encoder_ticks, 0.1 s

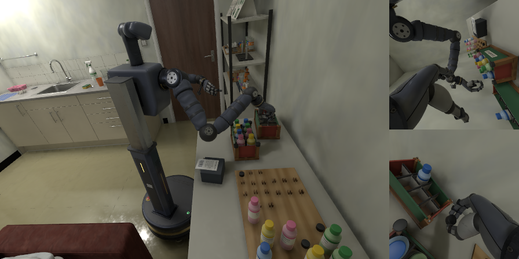R joints -30 35 61 110 35 -81 21, 258 -669 968, -1 0 -100, 58 -81 0, 20, tips 15 29 124, 24 65 125, 6 63 125, -10 43 55, -22 42 51. L joints 74 -13 -95 54 -14 59 11, 387 -333 1074, -4 -96 -28, 98 1 -18, 96, tips 15 12 123, 21 -106 124, 4 -106 125, -13 -107 122, -28 -104 102. Torso joints 773. Base. Camera -756 -765 1572, 73 42 -54, 42 -90 -13
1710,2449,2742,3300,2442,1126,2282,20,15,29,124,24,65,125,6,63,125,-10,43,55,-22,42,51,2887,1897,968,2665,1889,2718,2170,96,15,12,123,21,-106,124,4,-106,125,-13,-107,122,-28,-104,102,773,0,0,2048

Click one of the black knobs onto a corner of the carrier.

1755,2500,2670,3280,2471,1136,2262,5,15,42,120,23,59,123,6,57,123,-10,44,55,-22,42,51,2886,1896,968,2663,1889,2719,2170,96,15,12,123,21,-106,124,4,-106,125,-13,-107,122,-28,-104,102,773,0,0,2048
